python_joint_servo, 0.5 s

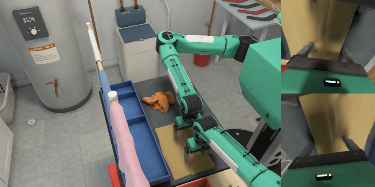R joints 97 22 -101 111 93 -80 -1, 480 -20 14, 0 -1 -100, 100 -1 0, 103. L joints 98 34 -103 118 92 -79 -8, 482 101 14, 0 -1 -100, -100 1 0, 103. Torso joints 489. Base. Camera 831 517 923, -17 -68 -71, -95 29 -5
right.servo_j([1.690, 0.384, -1.767, 1.944, 1.615, -1.400, -0.018])
right.gripper.move(0.103)
left.servo_j([1.712, 0.601, -1.800, 2.055, 1.598, -1.376, -0.141])
left.gripper.move(0.103)
torso.move(0.489)
base.move(0.000, 0.000, 0.000)

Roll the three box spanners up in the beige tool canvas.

right.servo_j([1.690, 0.386, -1.766, 1.959, 1.615, -1.401, -0.005])
right.gripper.move(0.094)
left.servo_j([1.712, 0.604, -1.798, 2.068, 1.598, -1.377, -0.132])
left.gripper.move(0.094)
